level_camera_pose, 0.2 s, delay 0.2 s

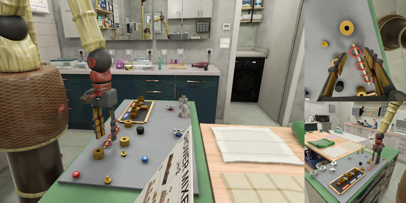R -181 365 674, 0 100 -1, -90 0 44, 50. Base. Camera 1307, -1 33 94, 100 2 0
R455591419500600499410500544050 B500500500

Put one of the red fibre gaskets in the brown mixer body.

R455592419500600499410501544050
